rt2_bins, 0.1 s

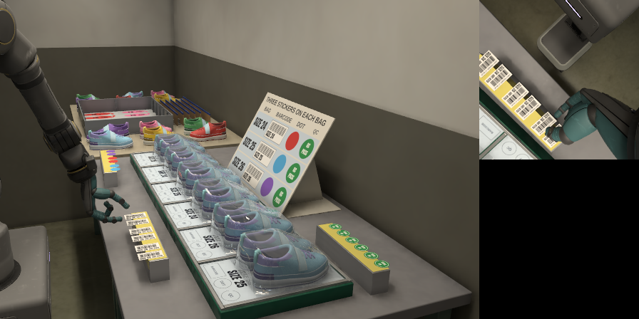R 335 236 52, 87 -1 -50, -50 1 -87, 11, tips 13 23 105, 13 56 105, 5 36 62. Base. Camera 217 -812 505, 35 89 -30, 93 -36 1

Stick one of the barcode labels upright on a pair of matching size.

0 131 128 122 128 128 128 220 128 128 128 128 128 128 128 128 128 128 128 128
